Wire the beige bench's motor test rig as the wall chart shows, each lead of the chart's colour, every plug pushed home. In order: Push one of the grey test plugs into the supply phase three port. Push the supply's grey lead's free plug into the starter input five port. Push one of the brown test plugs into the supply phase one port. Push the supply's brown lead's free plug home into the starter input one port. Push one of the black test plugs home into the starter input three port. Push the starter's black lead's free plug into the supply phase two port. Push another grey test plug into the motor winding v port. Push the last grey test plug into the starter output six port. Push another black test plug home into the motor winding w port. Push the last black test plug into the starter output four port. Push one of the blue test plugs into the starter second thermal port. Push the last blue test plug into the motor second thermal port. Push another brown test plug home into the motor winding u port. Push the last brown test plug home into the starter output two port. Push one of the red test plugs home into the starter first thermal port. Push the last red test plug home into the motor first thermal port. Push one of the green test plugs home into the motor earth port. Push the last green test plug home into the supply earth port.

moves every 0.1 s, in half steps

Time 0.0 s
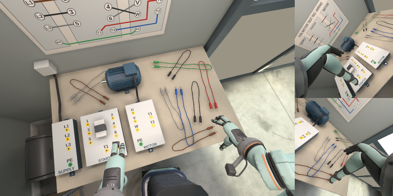C570 R571629262500600500490500599081t513490603i518589604m503590605e646604232 L488606239500600500510500401080t513510603i518411604m503410605e441610187

R501498497 L501496497
Lm500501500
Li498500500m500516499
Li496500500m500537488
Li496500500m501548468
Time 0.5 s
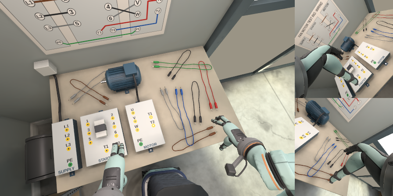C570 R571629262500600500490500599081t513490603i518589604m503590605e646604232 L488606239500600500510500401074t513510603i515411604m503436600e441610187

Li497500500m502537463
Lm502518471
Lm501505487
Lm500502494
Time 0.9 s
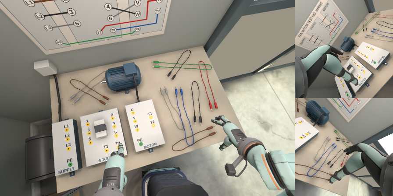C570 R571629262500600500490500599081t513490603i518589604m503590605e646604232 L488606239500600500510500401060t513510603i513411604m505463566e441610187

Lm500500496
R503490497 L502492495
R502476495e500478489 L503478492e501480493
R503462492503500501500e501458482 L503462490503500501500e501462482
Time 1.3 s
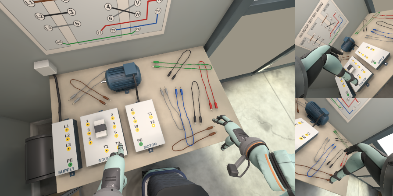C570 R571626262500600500490500599081t513490603i518589604m503590605e646602231 L488603239500600500510500401061t513511603i513411604m505463563e441609186

R502450488e502448478 L504450488e501450480
R503446490e498448479 L503444490e505448485
R502450499e497450482 L501448497e506450489
R502458504500500500500e497456486 L501458502e503456490
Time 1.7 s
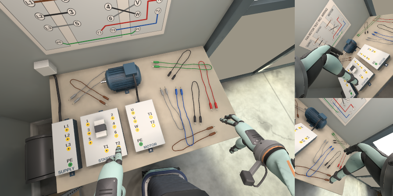C570 R571614260500600501490499599081t513490603i518589604m503590605e646590225 L488592237500600501510501401061t513511603i513411604m505463563e443597182

R501466502e498460490 L501464502e500460489
R502464499e500458489 L502462499e500458489
R501458497e499454487 L503458497e502454488
R501454497e497454486 L503454497e503452490
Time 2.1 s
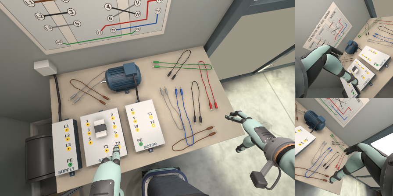C570 R571606260500600501490499599081t513490603i518589604m503590605e646580222 L488583237500600501510501401061t513511603i513411604m505463563e443587179

R502460499e498458490 L502460499e503456490
R503464501e496460491 L501462502e501458493
R502464504e496458491 L502462504e502458495
R502466504e496458491 L502466504e501458493
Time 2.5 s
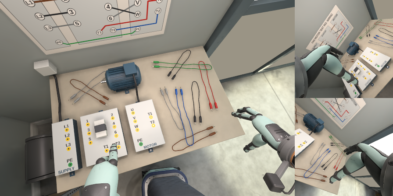C570 R571598261500600501490499599081t513490603i518589604m503590605e645570219 L488575238500600501510501401061t513511603i513411604m505463563e444577177

R501476502498500501500e498464494 L501474502500500500500e499464492
Re497482499 L501488502
R502498499
hold
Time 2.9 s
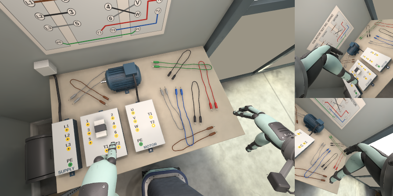C570 R571597261500600500490500599081t513490603i518589604m503590605e645565218 L488574239500600500510500401061t513511603i513411604m505463563e443572176

L502494499500500500500
hold
hold
R502494495 B503504503
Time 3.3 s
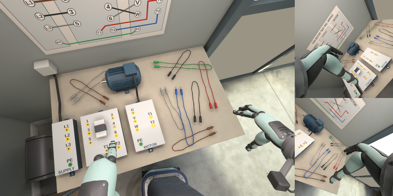C570 R571596262500600500490500599081t513490603i518589604m503590605e645565218 L488574239500600500510500401061t513511603i513411604m505463563e443572176

B511513509
B521523517
B530532524
B536539528
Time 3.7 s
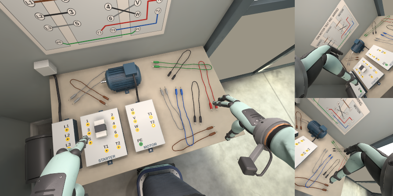C570 R553596271499600500484500599081t513490603i518589604m503590605e631565230 L471573243499600500516500401061t513511603i513411604m505463563e432572178

B538543530
B537542531
B534538528
B528531523
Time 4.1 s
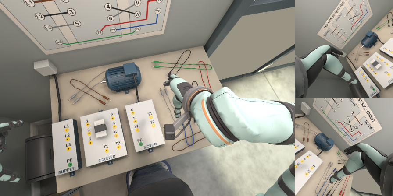C570 R519596284500600500475500597081t513490603i518589604m503590605e603565250 L440574249500600500525500403061t513511603i513411604m505463563e409572180

B519521516
B509510508
hold
hold
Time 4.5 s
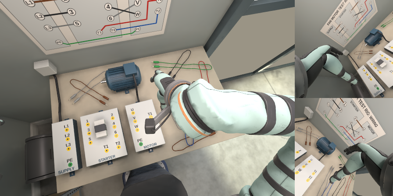C570 R514596286500600500473500596081t513490603i518589604m503590605e595565255 L435573249500600500527500404061t513511603i513411604m505463563e402571180

R507496497500500500500
hold
hold
hold
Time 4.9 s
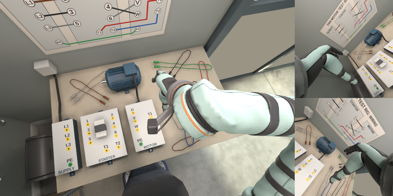C570 R513596286500600500473500596081t513490603i518589604m503590605e594565255 L435574249500600500527500404061t513511603i513411604m505463563e402572180

hold
hold
R500508485t500501500i500499500m500499500
R490522476t500506501i500494501m500493500
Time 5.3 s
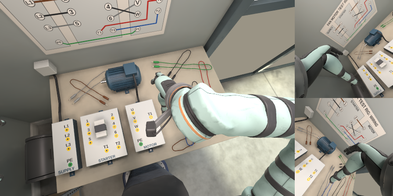C570 R513598284500600500473500596081t513490603i518588605m503589605e593565256 L436573249500600500527500404061t513511603i513411604m505463563e402572180

R481530469500496500500t500511501i500488501m500488500 L500498500
R475536460500490500500t500515501i500486501m500488500
R472546453500480500500t500513500i500488500m500488500
R472552447500472500500t500512500i500489500m500488500
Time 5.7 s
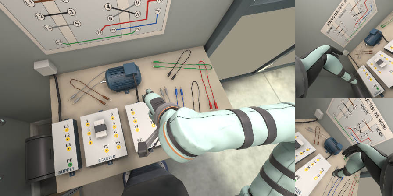C570 R507608275500600501463500593056t513505605i518573606m503575605e591567258 L435574249500600500527500404061t513511603i513411604m505463563e402572180

R470554443498470501500t500512500i500489500m500488500
R470554443498470501500t500513500i500489500m500488500
R471552449500480500500t500512500i500488500m500488500
R474544457500490500500t500510500i500494500m500490500
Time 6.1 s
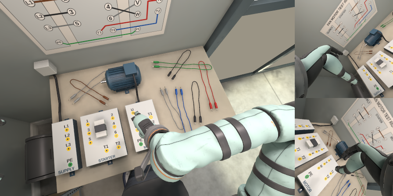C570 R500620264501600501447500585028t513519605i518559606m503560605e586571262 L435574249500600500527500404061t513511603i513411604m505463563e402572180

R486524471t500503500i500494500m500495500
Rt500503500m500497500
Rt501507498i500492498m500497499
Rt500501500i500499500m500499500
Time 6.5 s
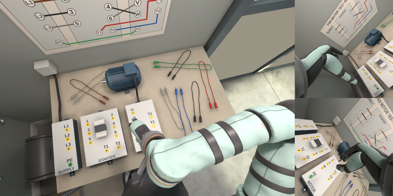C570 R499622261501600500446500584017t513525604i518553605m504555605e583572263 L435574249500600500527500404061t513511603i513411604m505463563e402572180

hold
hold
Rt500499500i500501500
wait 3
R503496497
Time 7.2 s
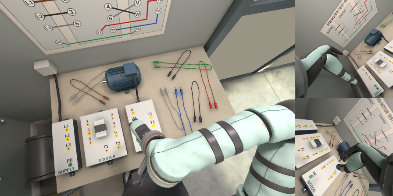C570 R499622261501600500446500584019t513524604i518555605m503555605e583572263 L435574249500600500527500404061t513511603i513411604m505463563e402572180

R503494497
hold
hold
hold
L503496501
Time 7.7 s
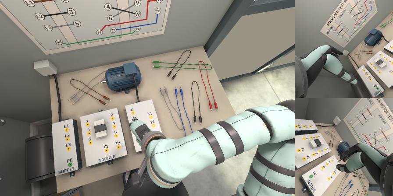C570 R499622261501600500446500584019t513524604i518555605m503555605e583571263 L435574249500600500527500404061t513511603i513411604m505463563e402572180

L498494522503496503500
L491490558507490508500e511498547
L486492597510486513500e520502580
L482506635512480514500e528516610
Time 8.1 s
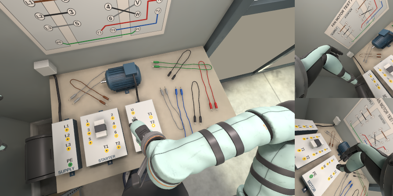C570 R499622261501600500446500584019t513524604i518555605m503555605e583571263 L432572265493600505534507406061t513511603i513411604m505463563e405571190

L477530661512476514500e534540631
L470566674510472513500e540568641
L462610671505468511500e547598641
Re501502502 L458658651497464508500e550630628
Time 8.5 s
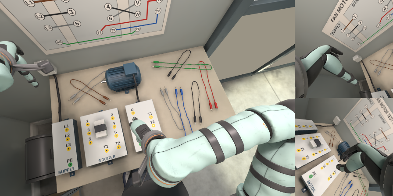C570 R499622262501600500446500584019t513524604i518555605m503555605e583571263 L424591303484599505554513417061t513511603i513411604m505463563e414585219

L457700617489462505500e551646604
L460718577483464505500e553650576
L470712538479470506500e550636553
L481682508479476506500e543612532
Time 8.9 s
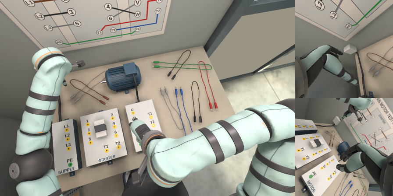C570 R499622261501600500446500584019t513524604i518555605m503555605e583571263 L416637318483597485573503431061t513511603i513411604m505463563e425615237

L491626493483484505500e535576516
L499564492491492504500e520538507
L501518493
hold
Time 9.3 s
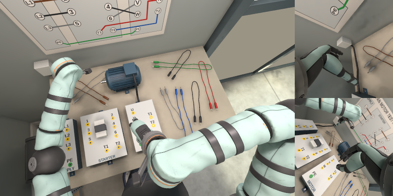C570 R499622261501600500446500584019t513524604i518555605m503555605e583571263 L415650317482596479576500435061t513511603i513411604m505463563e429626239

hold
hold
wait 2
L502494495
hold
